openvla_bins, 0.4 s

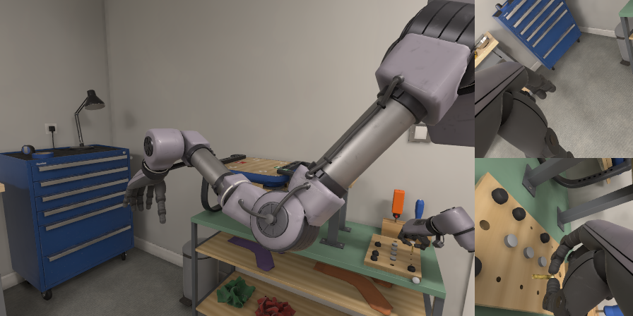R 669 335 987, 29 82 50, -59 -26 77, 0, tips 16 35 108, 22 55 109, 5 44 67, -12 41 60, -27 39 54. L -229 147 701, -2 99 17, 66 14 -74, 96, tips 15 12 123, 26 -105 124, 5 -106 125, -16 -106 122, -40 -102 103. Base. Camera 1263, 2 -99 -17

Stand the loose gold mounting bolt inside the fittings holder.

120 137 116 174 136 96 0 128 128 128 128 128 128 128 128 128 128 128 128 128 128 128 128 128 128 128 128 128 255 128 128 128 128 128 128 128 128 128 128 128 128 128 128 128 128 128 128
